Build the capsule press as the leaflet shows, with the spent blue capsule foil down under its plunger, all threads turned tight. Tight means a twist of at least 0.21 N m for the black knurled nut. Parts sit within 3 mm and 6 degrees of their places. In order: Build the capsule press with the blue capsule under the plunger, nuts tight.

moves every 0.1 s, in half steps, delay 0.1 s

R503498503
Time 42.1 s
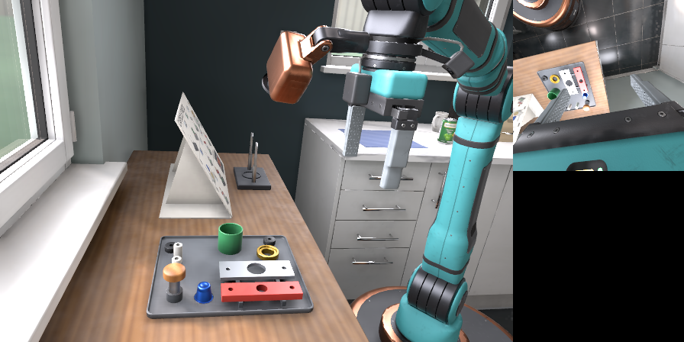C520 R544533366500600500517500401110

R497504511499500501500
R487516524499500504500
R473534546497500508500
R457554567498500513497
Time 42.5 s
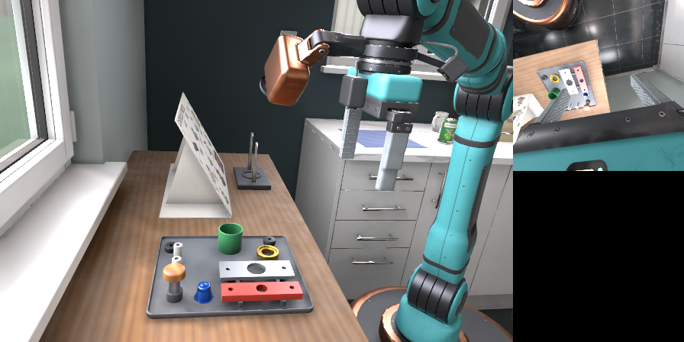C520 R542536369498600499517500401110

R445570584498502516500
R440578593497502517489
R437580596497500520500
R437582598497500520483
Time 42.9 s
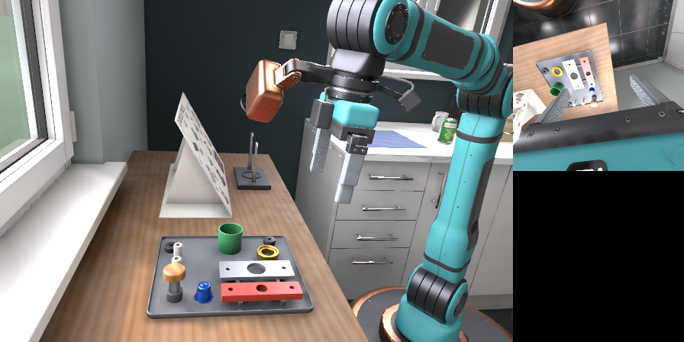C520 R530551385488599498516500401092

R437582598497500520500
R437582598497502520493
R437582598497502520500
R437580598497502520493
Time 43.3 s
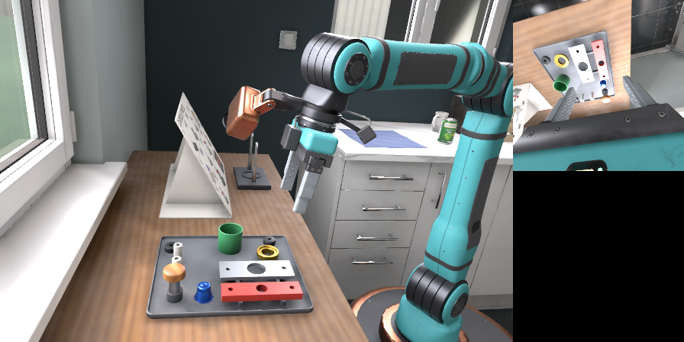C520 R521563399479598496516499401085

R437580598497500520500
R435582597498500518491
R435582597500500520500
R435582597500502520500
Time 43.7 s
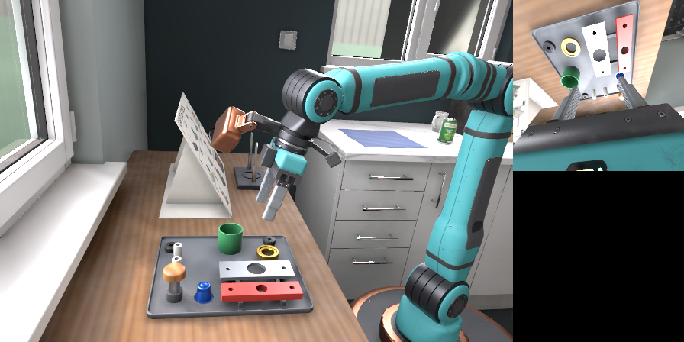C520 R510577415469595495516499401069

R440578593498502518500
R445572584497502517500
R457560567497500514500
R468546548498500510500
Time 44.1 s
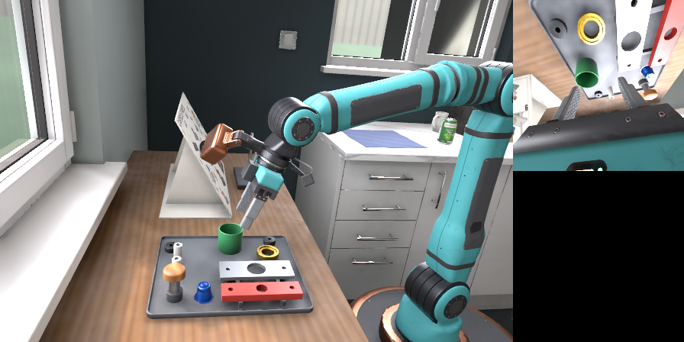C520 R500591430460591493515499401069

R480528528
R490514513501500504500
hold
hold
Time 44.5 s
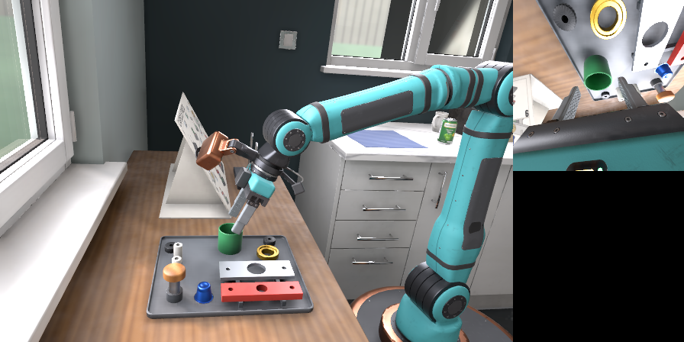C520 R498594433458591493515500401069

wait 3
R503496503
hold
R504496501
R503496500
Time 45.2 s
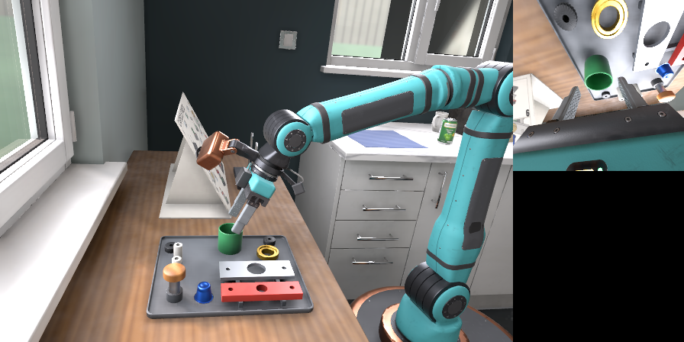C520 R498594433458590494515500401069

hold
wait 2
R497514500
R493530499
R490538498
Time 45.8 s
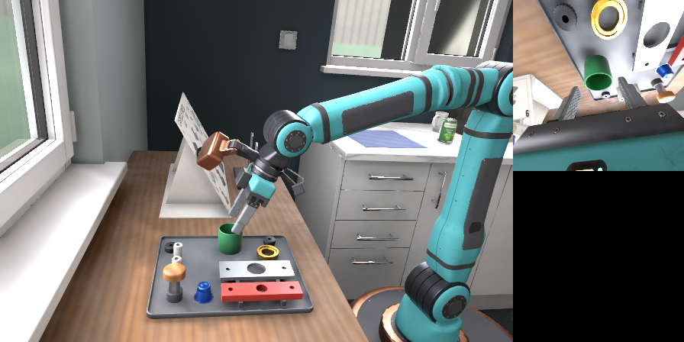C520 R497597433458590494515500401069

R493532499
R496518499
R500508500
hold
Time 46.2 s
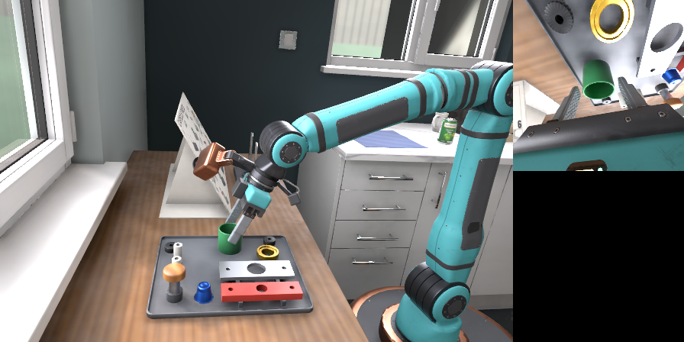C520 R496600432458590494515500401069

hold
hold
R500498500499502501460
R500498500499502501460
R500498500500500500460
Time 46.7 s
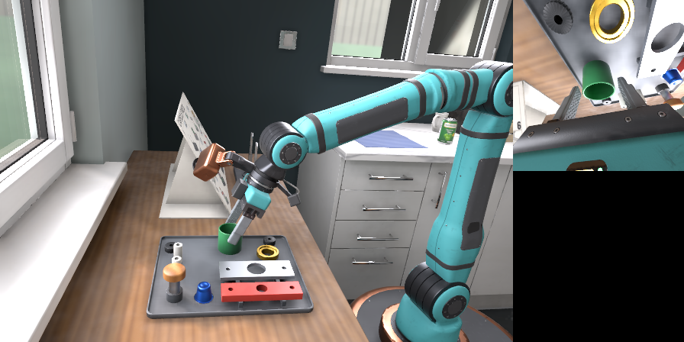C520 R496601432457590494514500401054

R501496501500500500490
R501496501500500500490
R501496501500500500490
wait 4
R506482509
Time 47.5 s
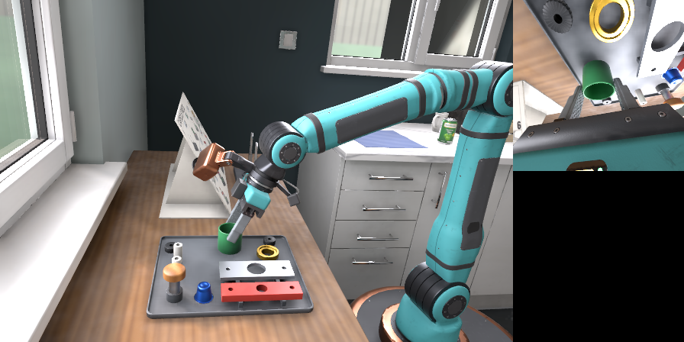C520 R496600433458590494515500401054

R510468521
R522462551
R534464584
R544472611
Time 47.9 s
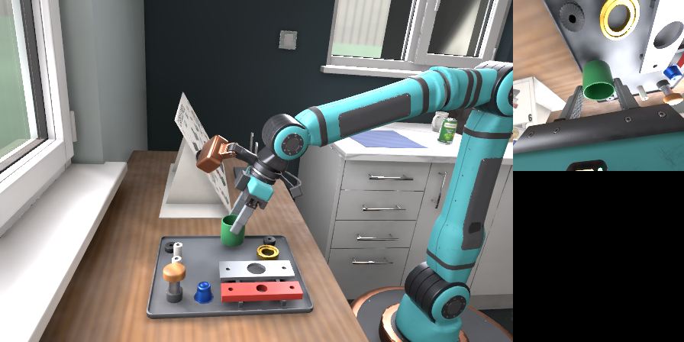C520 R498596440458590493515500401054

R550476625
R551482629
R552484631
R552484631
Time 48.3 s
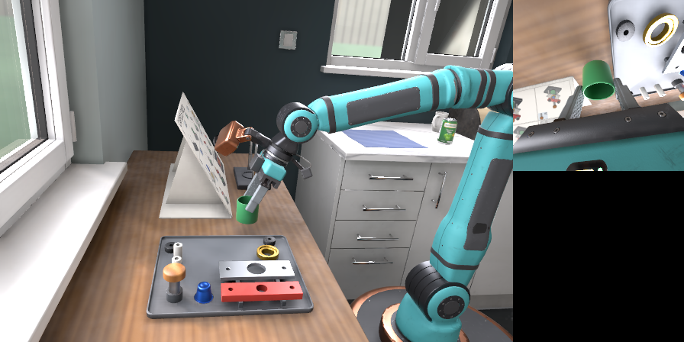C520 R507592461458590493515499401054

R552484631
R552484631
R551484632
R548484632
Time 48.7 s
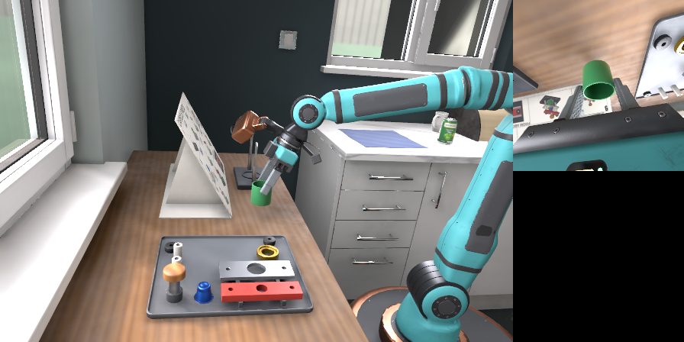C520 R515590483458590493515499401054

R548484632
R547486633
R542488635
R537488638
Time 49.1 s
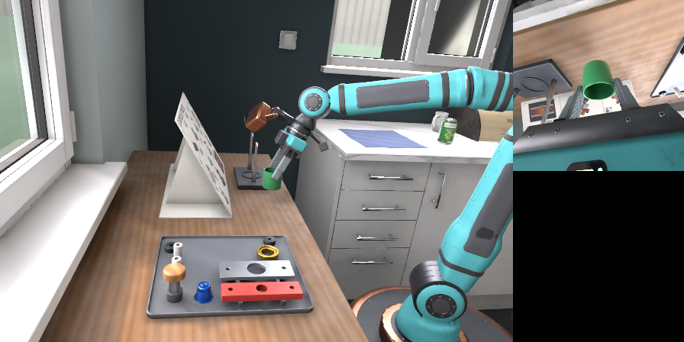C520 R523588505457590493515499401054

R530490639
R516492639
R497498634
R461506617
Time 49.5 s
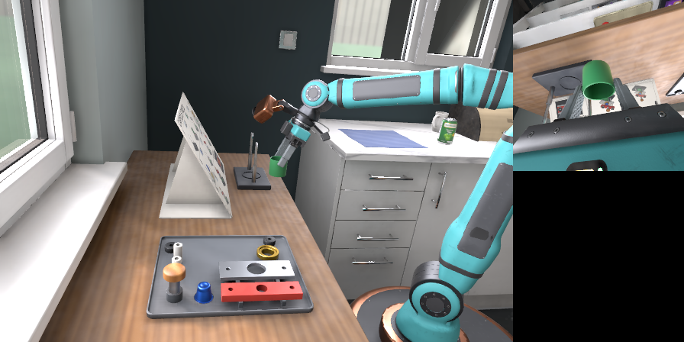C520 R526586528457590493515499401054

R427516594
R405524565
R405530543
R426528525
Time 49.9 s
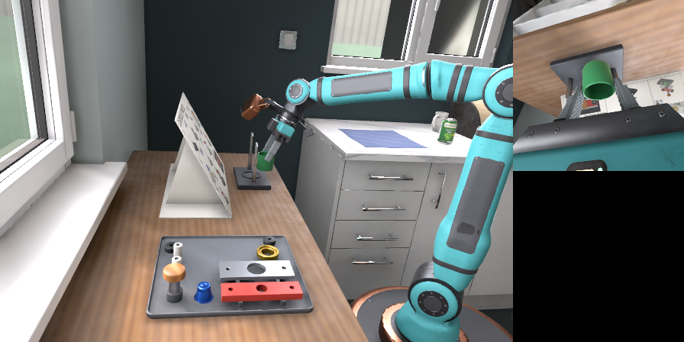C520 R512590541458591493515499401054

R452526514
R477516505
hold
hold
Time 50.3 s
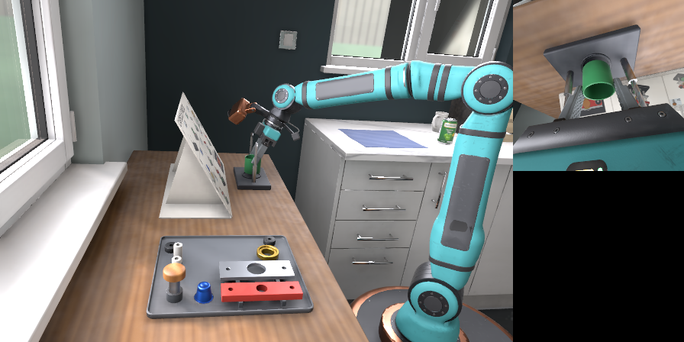C520 R506594543458590494515500401054

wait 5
R501502496
R500506497
R500510497
R501510499
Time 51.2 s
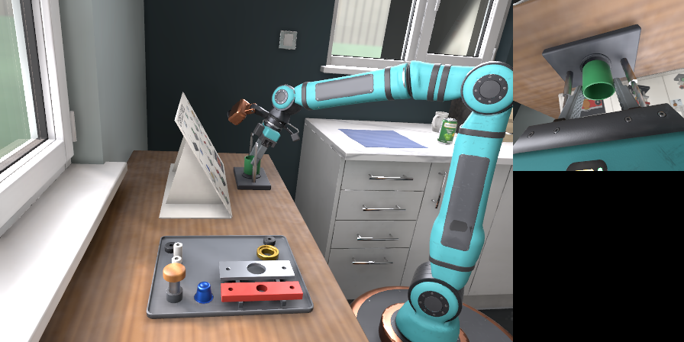C520 R506595543458590494515500401054

R503510497
R503508497
hold
hold
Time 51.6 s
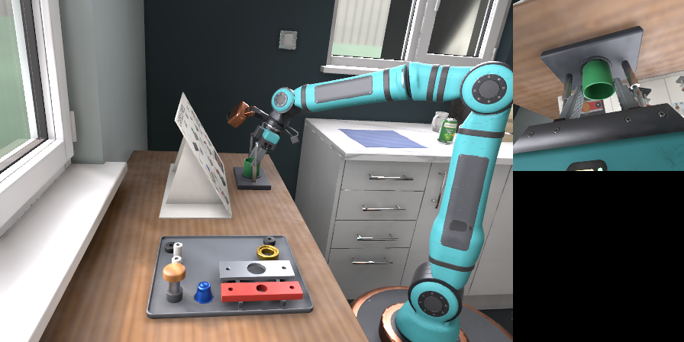C520 R506597542458590494515500401054

R503498500
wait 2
R501498499
R501498499500500500512
hold
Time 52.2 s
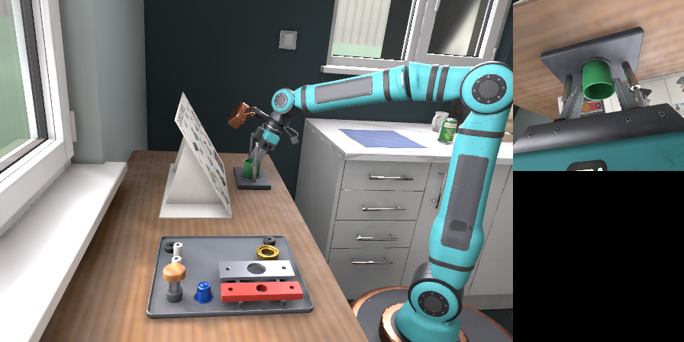C520 R506597543458590493515500401066

hold
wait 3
R507478499
R511456500
R518420499
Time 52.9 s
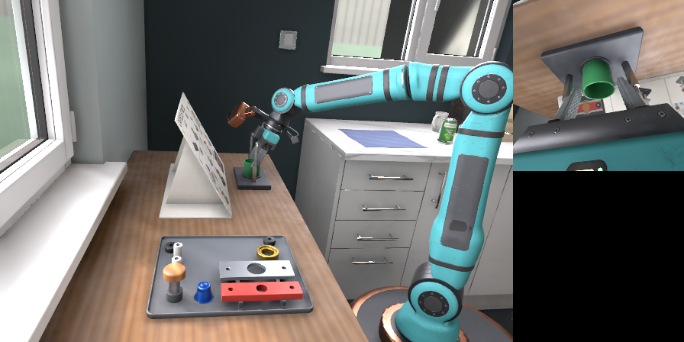C520 R506595543458590493515500401066

R526396495
R530376488
R533372473500500497500
R530386448500500494500
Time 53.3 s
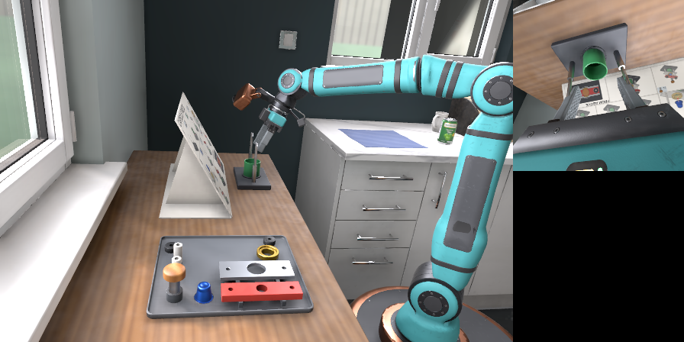C520 R511576541458590493515500401066

R525408420500500492500
R518454393502500490500
R511492377503500489500
R504522370502500487500
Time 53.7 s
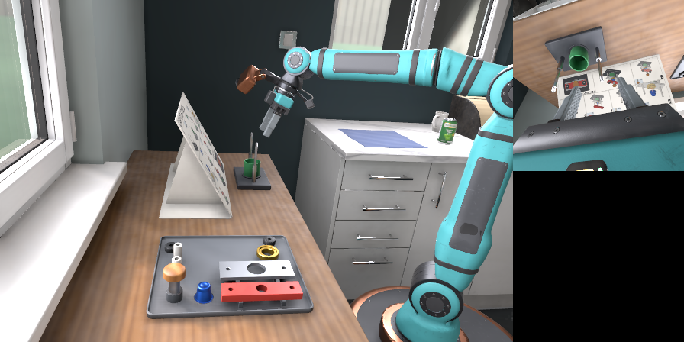C520 R514567523464593495514500401066

R501534367502500487500
R500538366500500489500
R500540366500500489500
R500538366500500489500
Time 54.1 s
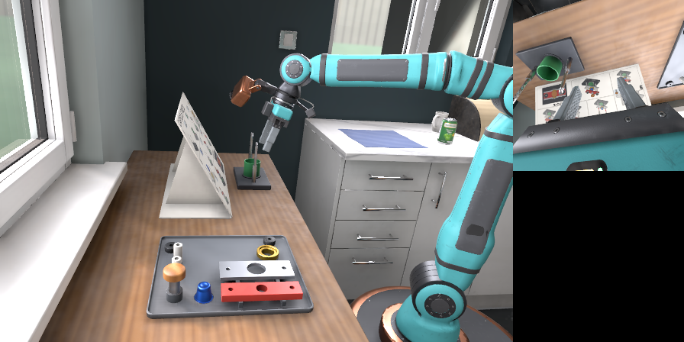C520 R513572503470595496514500401066

R500538366500500489500
R500538366502500487500
R500540366502500487500
R500540366500498489500
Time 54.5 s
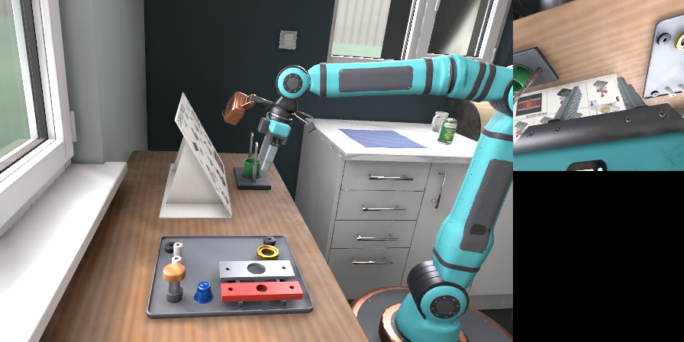C520 R513579481477597497514500401066

R501540367500498489500
R501540367499500487500
R500540366499500487500
R500540366499500487500
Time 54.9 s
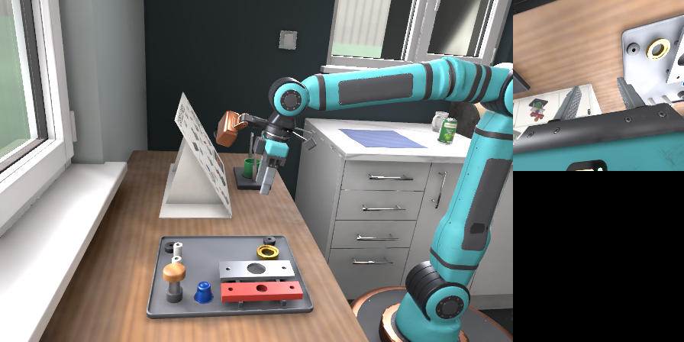C520 R513586458484599498514500401066

R500540366500500489497
R500538366502500487500
R499540367502500487500
R499540367500500486500
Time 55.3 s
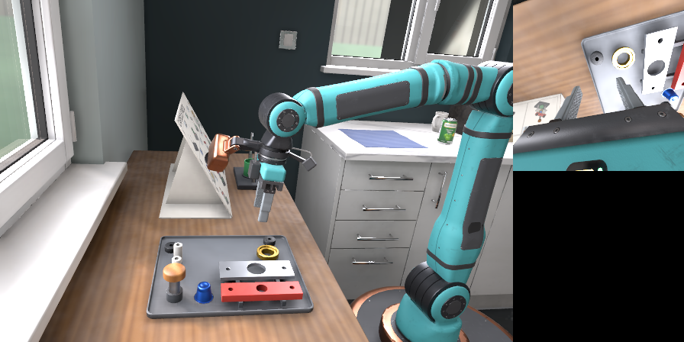C520 R512593436491600499514501401063

R499540367499500487500
R500536377500500489500
R501534393499500490500
R499530419499500493500
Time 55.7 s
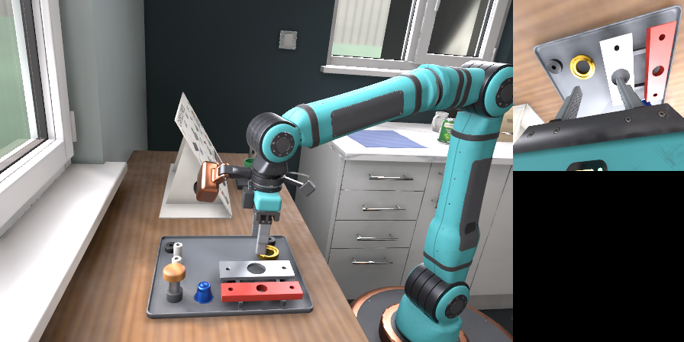C520 R512599415498600500514501401063

R499524445
R500516472
R502506487499500499500
hold
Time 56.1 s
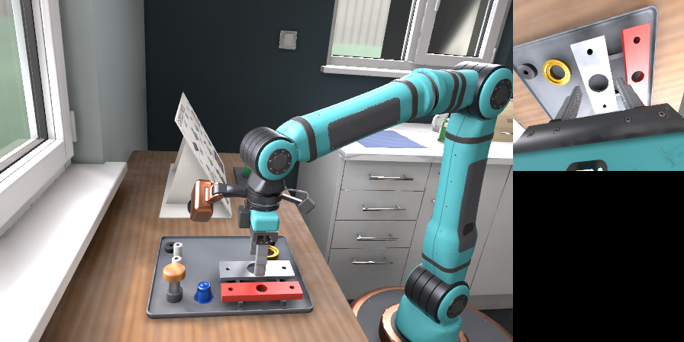C520 R512603408499600500514500401063

hold
hold
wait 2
R501498504
hold
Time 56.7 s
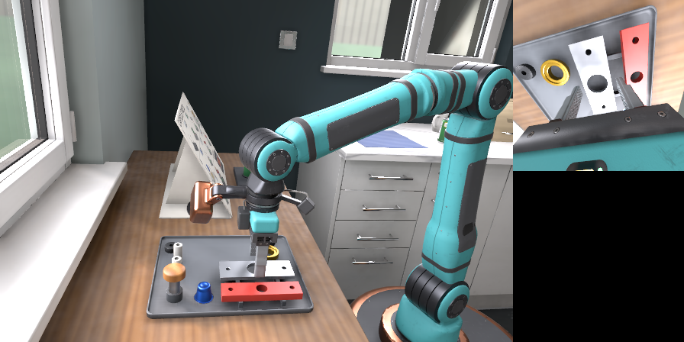C520 R512603408500600500514500401063

hold
hold
hold
R500510503
R500520503500498500500
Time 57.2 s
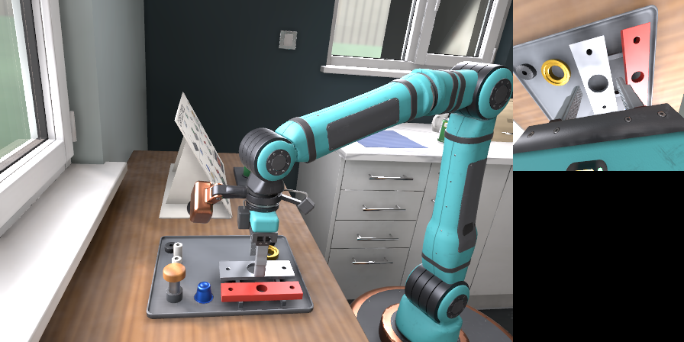C520 R511603408500600500514500401063

R501528501
R501524501
R501514501
R501506501
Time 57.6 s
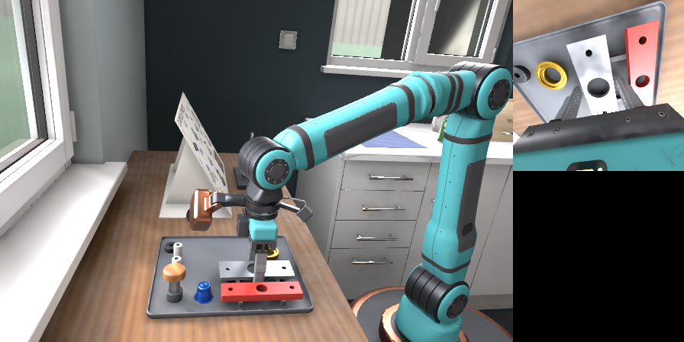C520 R511608408500600500515500401063

hold
hold
hold
R501498501500500500460
R501498501500500500460
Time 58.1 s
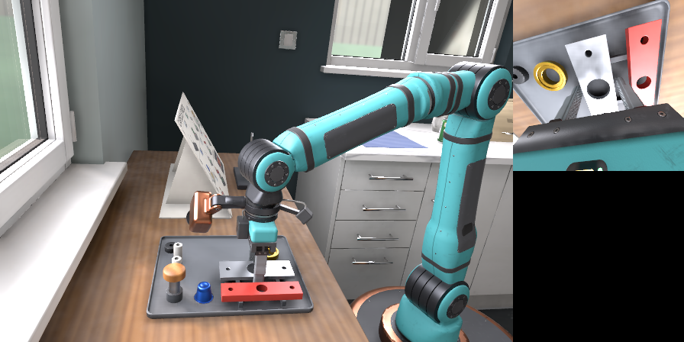C520 R511608408500600500515500401063

R501498501500500500460
R501496501500500500490
R501496501500500500490
R501496501500500500490
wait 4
R501478504500502500500
R501456513500504500500
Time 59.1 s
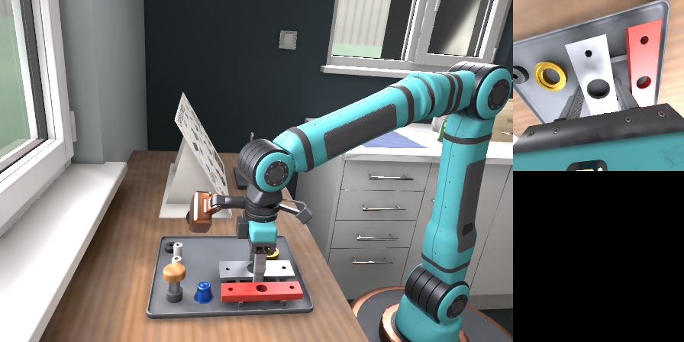C520 R511608408500600500515500401053

R500434542500514500500
R499426576500524500500
R499432607500534500500
R497442626500542500500
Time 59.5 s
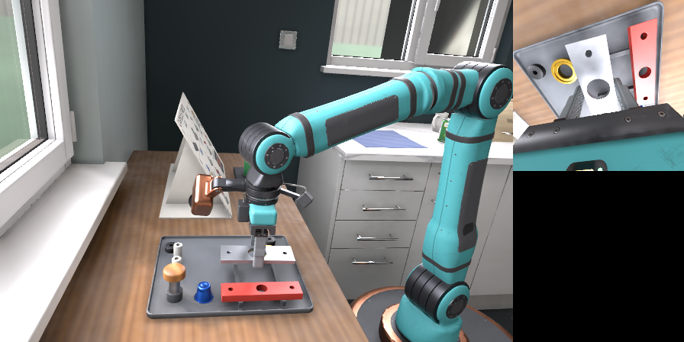C520 R511598416500600500506500400053

R496450636500544500500
R494456640503546500500
R494458640503546500500
R494460640503546500500
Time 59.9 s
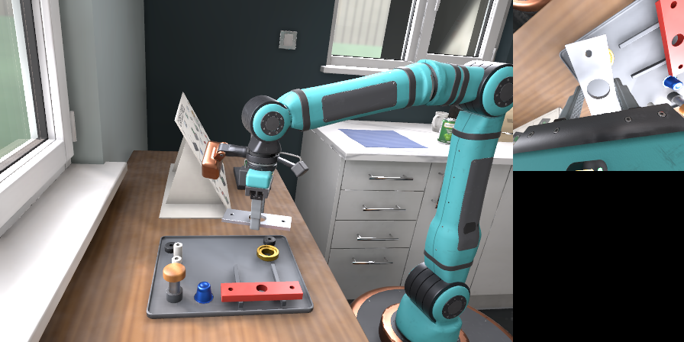C520 R510590441500600499476499403053

R497458640501546501500
R496458641501546501500
R497458640503546500500
R494460640501546499500
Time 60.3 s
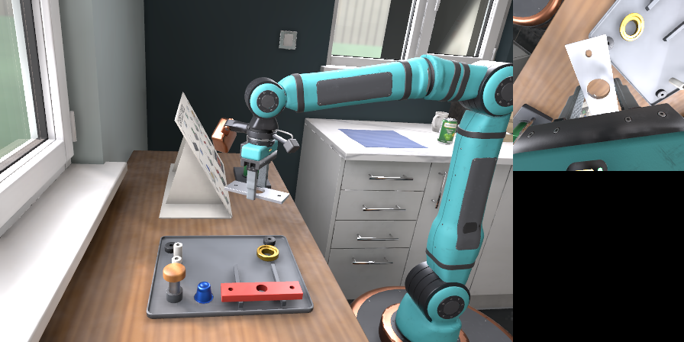C520 R509583464500600499451499413053

R494460640501546499500
R496460641501546499500
R497458640503546500500
R497460640503546500500
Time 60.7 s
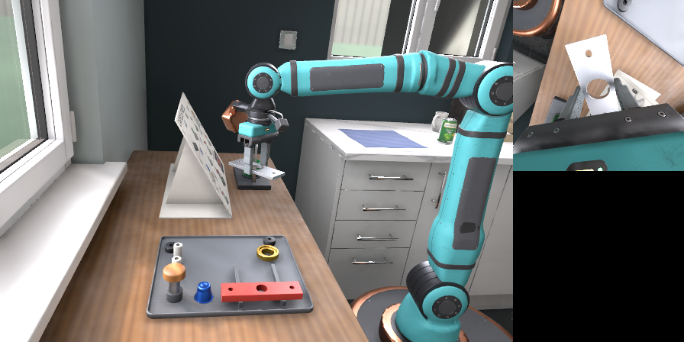C520 R508577485500600499432499427053

R496460639503546500500
R494460640503546500500
R494460640501546499500
R496458641503546500500
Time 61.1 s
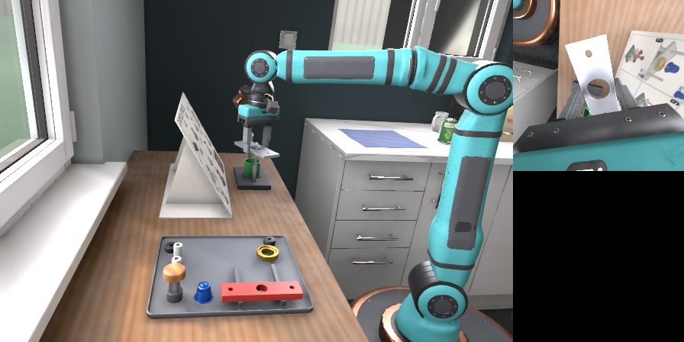C520 R507571508500600499415499447053

R497462640501548499500
R496470639503546500500
R496492624501542499500
R498518606501536499500
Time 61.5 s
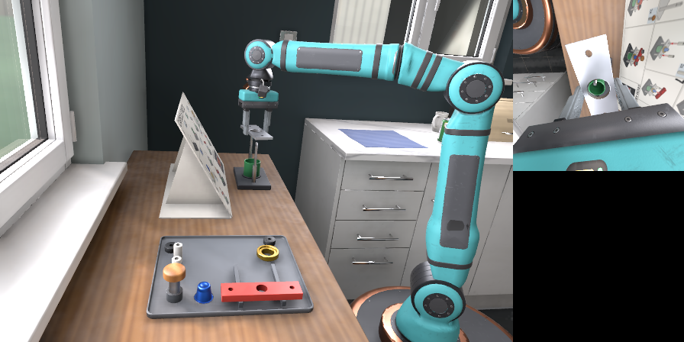C520 R507565531500600499404499472053

R498534569501524499500
R500536537
R501524513501504501500
hold
